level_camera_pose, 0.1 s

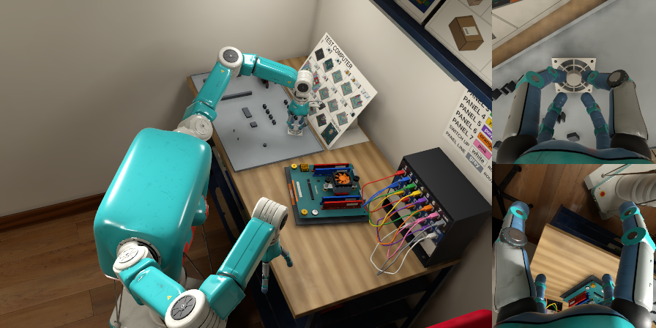R 103 1084 642, 0 100 -1, -5 1 100, 126, tips 0 -73 123, 72 0 123, 0 72 123, -72 0 123. L 276 1282 1413, 0 100 0, 63 0 -78, 32, tips 0 23 123, 23 0 123, 0 -22 123, -23 0 123. Base. Camera 1326, 4 73 68, 100 -5 0
R526771411500600499495501600126t500500500i500500500m500500500r500500500 L569820603500600500563500422032t500500500i500500500m500500500r500500500 B500500500

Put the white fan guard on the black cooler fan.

L569824603500600500563500422032
